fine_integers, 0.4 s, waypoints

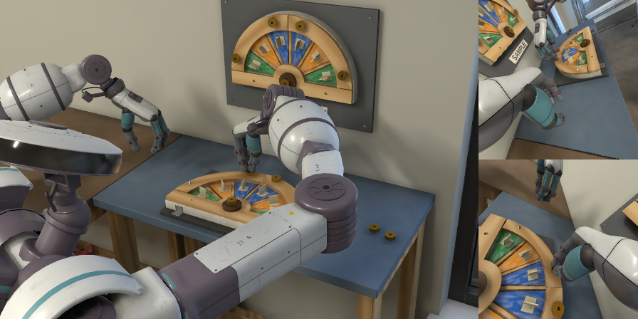R 783 284 918, 0 3 -100, 0 100 3, 0, tips 20 50 153, 34 65 155, 8 74 154. L 601 525 949, 1 1 -100, -74 68 0, 32, tips 22 -32 154, 34 -84 155, 9 -84 155. Camera -110 -924 1755, 51 72 -48, 80 -60 -5
78349,28440,91786,31,31398,464,0,1983,5009,15292,3375,6483,15492,820,7391,15408,60063,52489,94878,-12569,28692,31,3205,2167,-3199,15362,3361,-8442,15454,913,-8447,15478

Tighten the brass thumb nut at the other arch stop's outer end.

78362,28398,91506,5128,30955,402,0,2438,7604,14213,3010,5177,14919,776,6251,14921,60096,52482,94873,-12571,28694,40,3221,2178,-3167,15369,3359,-8379,15523,911,-8444,15482
